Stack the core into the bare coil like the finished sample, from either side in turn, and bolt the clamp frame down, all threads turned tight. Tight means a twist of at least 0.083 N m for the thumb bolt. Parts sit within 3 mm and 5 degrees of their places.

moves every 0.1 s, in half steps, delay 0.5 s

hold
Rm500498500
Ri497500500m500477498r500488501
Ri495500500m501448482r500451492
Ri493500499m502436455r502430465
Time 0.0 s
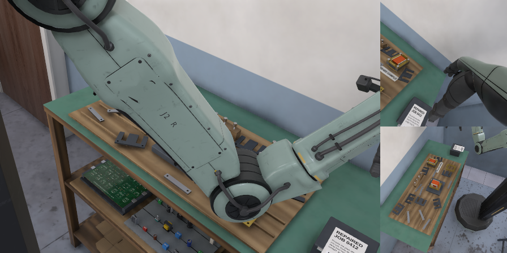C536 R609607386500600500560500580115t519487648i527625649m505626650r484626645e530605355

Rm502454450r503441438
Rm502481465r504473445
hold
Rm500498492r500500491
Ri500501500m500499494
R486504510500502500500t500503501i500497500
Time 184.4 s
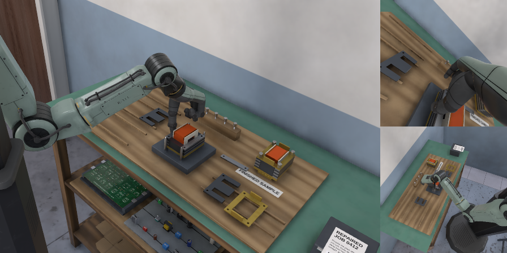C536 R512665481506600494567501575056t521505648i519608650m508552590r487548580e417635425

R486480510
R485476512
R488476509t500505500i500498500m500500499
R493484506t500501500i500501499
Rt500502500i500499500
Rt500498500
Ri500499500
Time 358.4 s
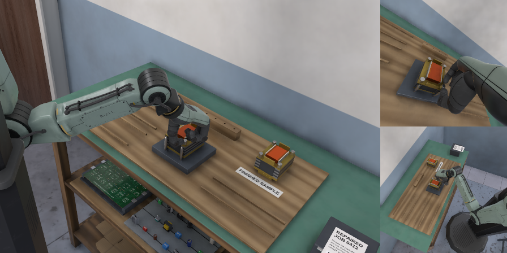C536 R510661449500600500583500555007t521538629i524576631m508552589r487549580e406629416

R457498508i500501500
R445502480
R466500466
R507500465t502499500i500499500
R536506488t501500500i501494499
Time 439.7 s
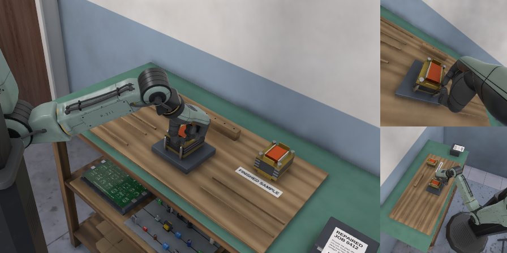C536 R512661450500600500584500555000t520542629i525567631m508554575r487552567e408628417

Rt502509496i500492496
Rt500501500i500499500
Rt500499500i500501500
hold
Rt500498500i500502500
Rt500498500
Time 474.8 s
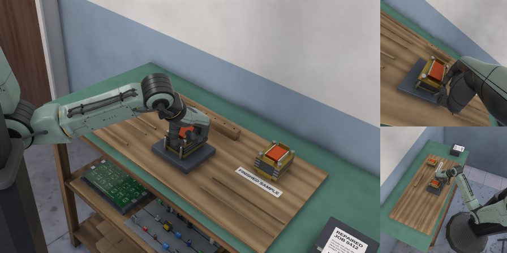C536 R512663450500600500577500564001t522541628i524569631m508552589r487548579e410628416

Rm500500496r500501497
hold
Rm500501497r500501497
Rt510514493
hold
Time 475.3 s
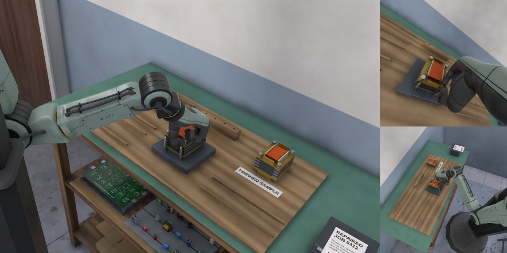C536 R512663450500600500581500559000t521543628i524568630m508552583r487548573e408628417

hold
Rt509514493
hold
Rt508514493
hold
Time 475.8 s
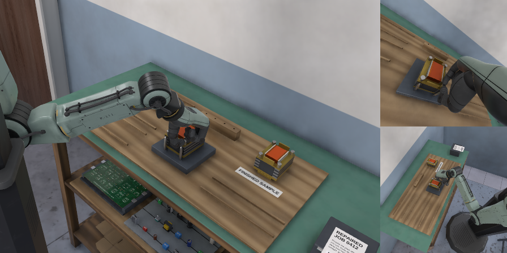C536 R512663450500600500582500558000t522543628i525568631m508553577r487550569e408629417

hold
hold
hold
Rt509514493
hold
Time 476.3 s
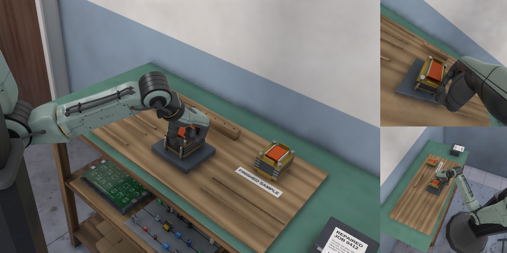C536 R512662450500600500582500558000t529542628i525568631m508553577r487550568e408628417

Rt509514493
hold
Rt508514492
hold
hold
hold
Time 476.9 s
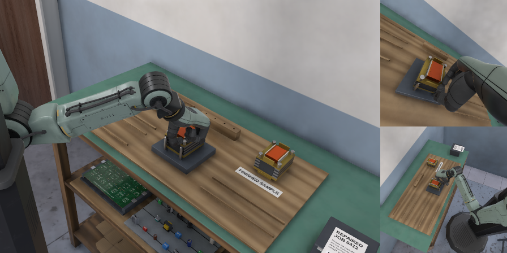C536 R512662449500600500582500558000t531542628i525568631m508553577r487550568e408628417

R495500504
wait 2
Rt504507496i501493496
Rt499500500i500499500
Rt500499500i500501500
hold
Rt502499500i500501500
Rt502498500
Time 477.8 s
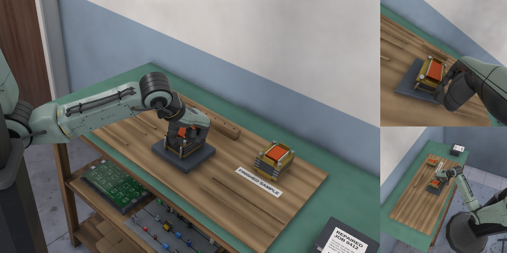C536 R512662449500600500581500558000t532542628i525567630m508553577r487550568e409628417

Rt503496500i500503499
Rt503496500
Rt504496500
hold
R497500503500494500500
R495500505500486500500
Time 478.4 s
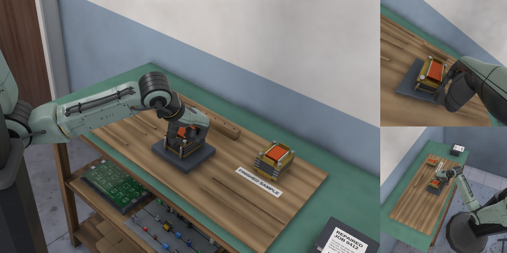C536 R512662450500600501582500558002t531540628i524570631m508553577r487550568e408628417

R495500505500484500500t504498501
R495500504
Rt505498501i500499500
hold
hold
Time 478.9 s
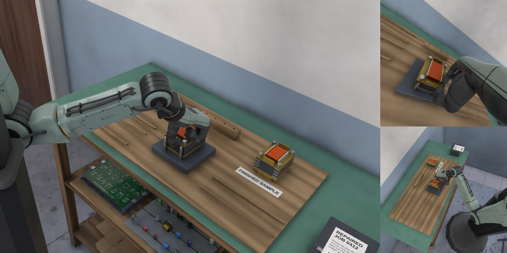C536 R512663450500600500580500560006t531538627i524572630m508553577r487550568e409628417

Rt491501502i500498501m500500513r500498511
Rt490504502i500496501
Rt491504501i500496501m500500510
Rt497505500i500499500
Rt499500499i500498499
Rt501506497i502493496m500500498r500500499
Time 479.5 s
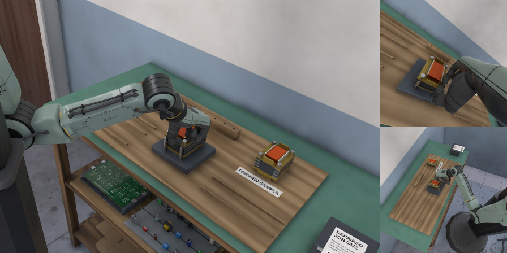C536 R512662450500600501576500564005t532538627i524571630m508553577r487550569e410628416

Rt501511494i502488493m500499496r500500496
Rt501509495i502490494
R499498498500508500500t500507497i501492496m500500496r500500496
R501498496500520500500m500500496r500500497
R501498496500528500500m500500496r500500497
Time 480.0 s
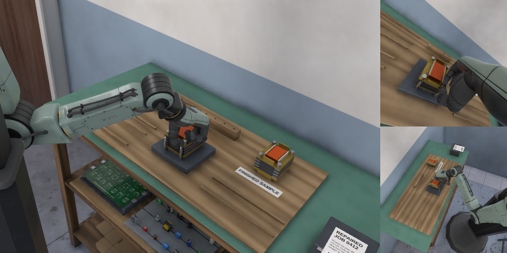C536 R512663450500600501576500565001t522541629i524569631m508552590r487548579e410628417

R501500496500532500500t501508496i502491495m500500496r500501497
R501500496500524500500t502510495i502489494m500500496r500501497
R501498496499512498500t502511494i502488493m500500496r500501497
Rt503513494i503486493m500501497r500501497
R501498496500500500500t503514493i503485492m500501498
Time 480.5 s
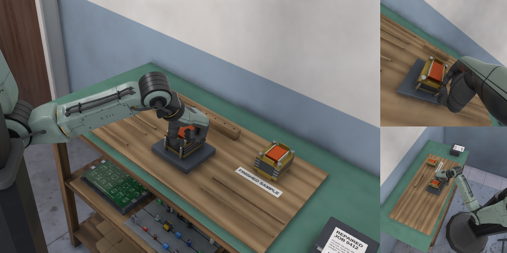C536 R512663450500600501583500556000t522542629i524568631m508552583r487548574e408628417

Rt503515492i503484491m500502498r500501498
R499500498t501511495i499488493r500502499
Rt502513494i501486492
Rt503514493i503485491
Ri500486491
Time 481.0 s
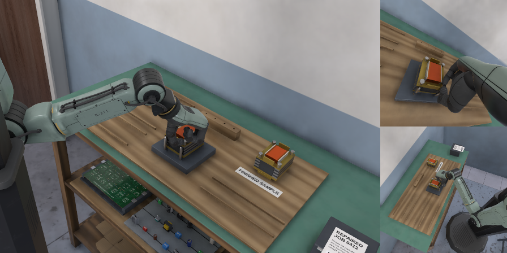C536 R512663450501600501590499544000t523543628i527568631m508552577r487550569e405629417

Ri496486490
Rt503515492
Rt504515492
hold
Rt510514492
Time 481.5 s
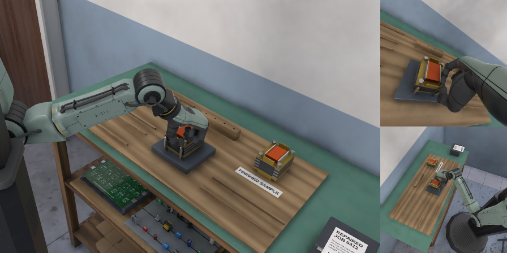C536 R512662450500600501590499544000t523543629i530567632m508554576r487552567e405629417

hold
hold
Rt508514492
Rt508514493
hold
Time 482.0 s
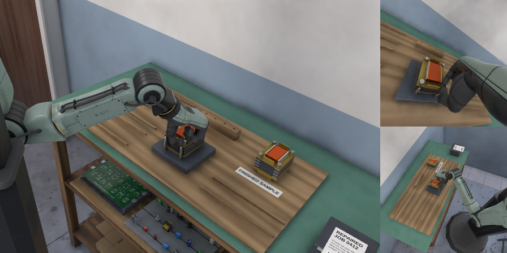C536 R512662450500600501590499544000t522543628i524568631m508554576r487552567e405629417

hold
hold
hold
hold
Rt505507497i502492496
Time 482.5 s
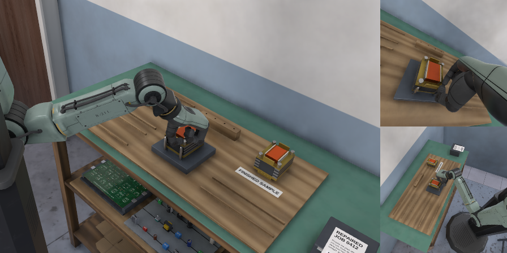C536 R512663449500600501590500544000t528542628i524567631m508554576r487552567e406629417

Rt499500500i500499500
Rt500499500i500501500
Rt500499500
Rt501499500i500501500
Rt501498500
Rt501496500i499503499
Rt501495500
Rt502496500i500503499
Ri500501500
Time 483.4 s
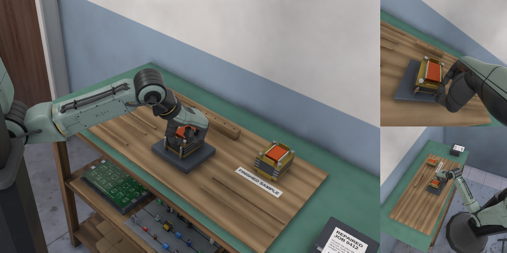C536 R512662449500600501590500544002t528540629i524570631m508554576r487552567e406629417

R500498500t501500500
R500492500t500501500i500499500
R501482504i500499500
R500468508500498500500t499501500
R501466527500492500500
R503478555498484501500t498502500i500502500m500499504r500498503
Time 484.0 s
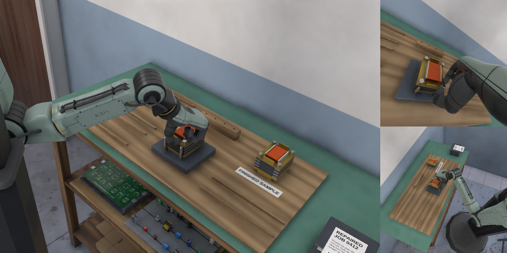C536 R512662449500600501590500544009t530535628i524573630m508554576r487552567e405629417

R505488578500478500500t496502500m500499507r500497507
R504496588500476500500t495502500m500500507r500497508
R504504582500476500500t496501500m500500507r500499507
R503514563502480501500m500500506r500500505
R500522539502488499500t499500500m500499505
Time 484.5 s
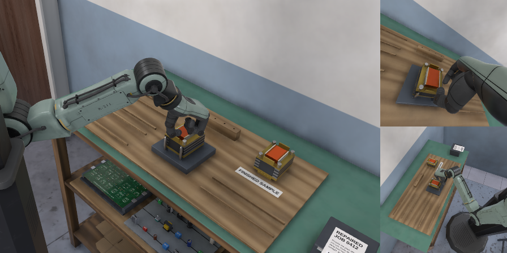C536 R512656454500600501588499548008t529536629i524572630m508554576r487552568e408629417

R500526516t499500500r500500502
R499526504m500500502
R498518501
R499510498
hold
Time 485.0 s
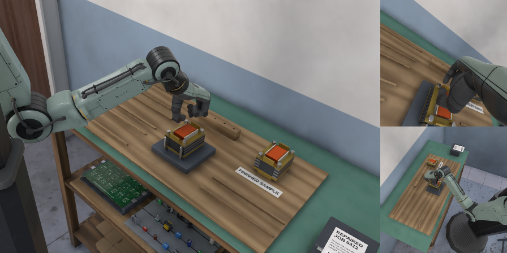C536 R513657475500600500576500565006t523538629i524574630m508553587r487549578e416627423

R500500500
hold
hold
R501500498
R503500495
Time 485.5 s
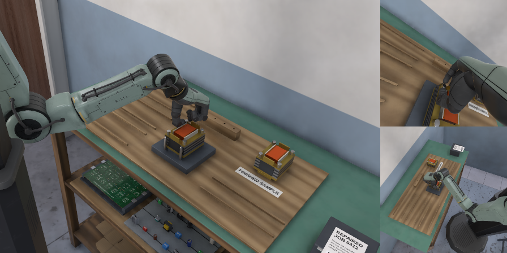C536 R513662476500600500575500566006t523538629i524574630m508553590r487549579e415627423

R503498497
hold
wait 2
Rt499503500i500497500
Rt499505500i500495500
hold
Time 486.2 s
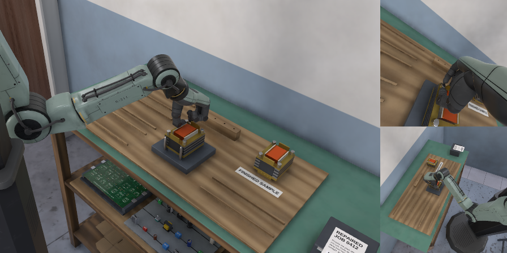C536 R513662475500600500575500566006t523538629i524574630m508553590r487549579e415627423

Rt499504500i500495500
Rt499503500i500500499
Rt500501498i501497498
Rt500508495i502492495m500500497r500500497
Rt501513492i503486492m500499496
R500500500501506502500t501514492i503486492r500500496
R499500498501520502500i502485492m500500496r500500497
R498500499500530500500t500514493m500500496r500500497
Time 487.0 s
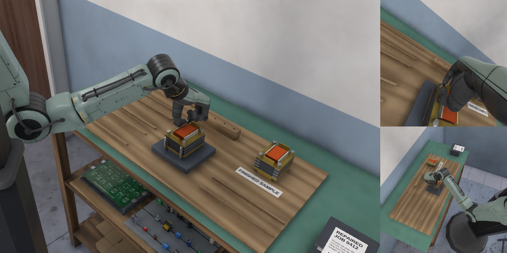C536 R513662475500600500576500566000t523542629i524570631m508553590r487549579e416627423

R496500499500532500500m500500496r500500497
R496500499500532500500t501514493m500500496r500501497
R496500499500532500500
R496500499500526500500t504514492m500500496r500501497
R498500501
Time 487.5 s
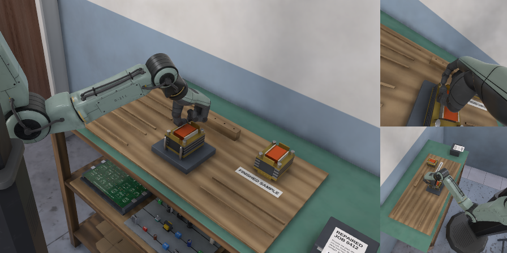C536 R514662475500600500582500557000t524543628i531568630m508552584r487549575e415627423

Rm500501497r500501497
Rt505510495i495489493
Rt505506497i494493495m500501498r500501498
Rt506506497m500501499r499501499
Rt506509496i499491495
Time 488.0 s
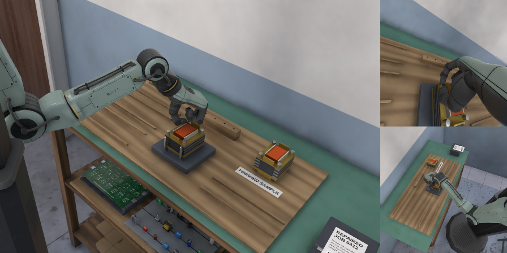C536 R513662475500600501594500533000t521544628i532567630m508552578r487550570e411628423

Rt506511495i501490495
Rt506513494i502489495
Rt506514493i502488494
Rt506515492i503487493
Rt506516492i503486493
